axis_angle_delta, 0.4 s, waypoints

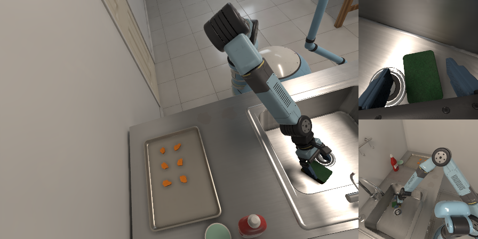R 104 722 803, -34 54 -77, 85 52 0, 92. Camera 519 949 1703, 10 -58 -81, -96 17 -24

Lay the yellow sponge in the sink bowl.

position: 1.9 -3.4 8.2; rotation: -0.89 -0.45 0.03 0.4; gripper: 9.4
